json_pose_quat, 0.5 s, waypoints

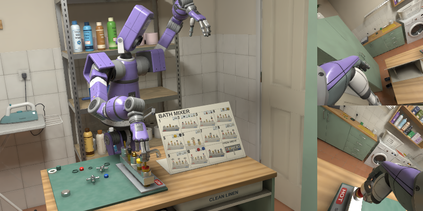R 632 -370 161, 0 0 -100, 86 -50 0, 35, tips 15 21 125, 24 72 125, 6 71 125, -10 44 55. L 348 279 616, 0 0 -100, -100 0 0, 96, tips 15 12 123, 21 -106 124, 4 -106 125, -13 -107 122. Base. Camera 1715 -1160 704, -75 61 -24, 64 76 -7
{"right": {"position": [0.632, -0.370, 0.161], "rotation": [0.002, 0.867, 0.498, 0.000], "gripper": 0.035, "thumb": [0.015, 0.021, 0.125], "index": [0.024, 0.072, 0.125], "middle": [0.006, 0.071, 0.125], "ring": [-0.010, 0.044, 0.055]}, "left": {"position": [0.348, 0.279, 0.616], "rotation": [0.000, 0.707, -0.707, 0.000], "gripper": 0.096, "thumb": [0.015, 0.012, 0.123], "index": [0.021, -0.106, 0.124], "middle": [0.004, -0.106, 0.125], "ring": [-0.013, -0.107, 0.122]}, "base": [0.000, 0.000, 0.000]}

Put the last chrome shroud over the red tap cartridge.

{"right": {"position": [0.633, -0.370, 0.147], "rotation": [-0.002, 0.867, 0.498, 0.001], "gripper": 0.020, "thumb": [0.016, 0.033, 0.123], "index": [0.024, 0.066, 0.124], "middle": [0.006, 0.066, 0.124]}}
